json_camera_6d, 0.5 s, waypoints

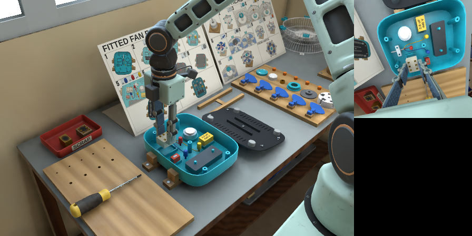R -32 42 958, 1 83 56, 68 41 -61, 33. Base. Camera 1469, -1 -81 -59
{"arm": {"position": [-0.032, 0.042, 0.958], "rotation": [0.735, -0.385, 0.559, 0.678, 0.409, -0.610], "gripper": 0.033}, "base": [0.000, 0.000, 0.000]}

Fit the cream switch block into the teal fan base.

{"arm": {"position": [-0.030, 0.055, 0.973], "rotation": [0.740, -0.323, 0.590, 0.672, 0.358, -0.648], "gripper": 0.024}, "base": [0.000, 0.000, 0.000]}
